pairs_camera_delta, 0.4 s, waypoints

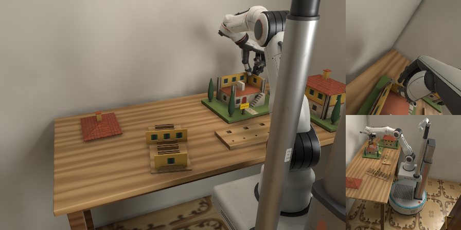R 399 -214 1420, 12 87 48, 91 -29 29, 10, tips 21 51 176, 34 82 178, 9 82 178, -14 56 92, -31 56 80. Base. Camera 621, -3 -89 -46

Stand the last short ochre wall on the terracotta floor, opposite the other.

position x=-38 y=-42 z=-35 rotation rx=+0.0 ry=+0.0 rz=+0.1 grip=+1 thumb thumb_x=+0 thumb_y=+0 thumb_z=+0 index index_x=+0 index_y=+0 index_z=+0 middle middle_x=+0 middle_y=+0 middle_z=+0 ring ring_x=+0 ring_y=+1 ring_z=+2 little little_x=+0 little_y=+0 little_z=+3 | base forward=+0 left=+0 turn_left=+0.0
